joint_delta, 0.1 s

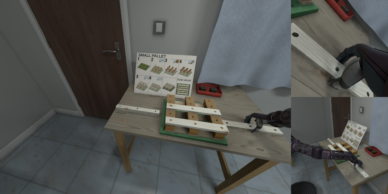R joints 90 73 -112 56 111 -35 -14, 508 -569 -2, 0 0 -100, 98 -19 0, 47, tips 13 10 104, 20 69 105, 5 70 105, -8 34 55, -18 32 50. Torso joints 550. Base. Camera 137 -3 488, 79 0 -61, 0 -100 0

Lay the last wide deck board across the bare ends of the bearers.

R500500500500500500500493t500505500i500495500m500495500r500500500l500500499 B500500500
